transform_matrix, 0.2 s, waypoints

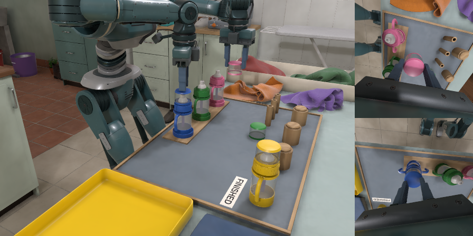R 405 -227 983, 0 0 -100, -31 95 0, 30. L 485 10 998, 2 0 -100, 100 -3 2, 49. Base. Camera 805 -1001 1291, -43 79 -43, 88 48 0
right matrix: -0.950 -0.313 -0.001 0.405 -0.313 0.950 0.001 -0.227 0.001 0.001 -1.000 0.983; gripper: 0.030
left matrix: 0.028 0.999 0.017 0.485 1.000 -0.027 -0.003 0.010 -0.002 0.017 -1.000 0.998; gripper: 0.049
base: 0.000 0.000 0.000

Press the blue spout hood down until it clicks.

right matrix: -0.950 -0.313 -0.002 0.405 -0.313 0.950 0.000 -0.227 0.002 0.000 -1.000 0.978; gripper: 0.026
left matrix: 0.027 1.000 0.007 0.439 1.000 -0.027 -0.003 0.034 -0.002 0.007 -1.000 1.004; gripper: 0.046
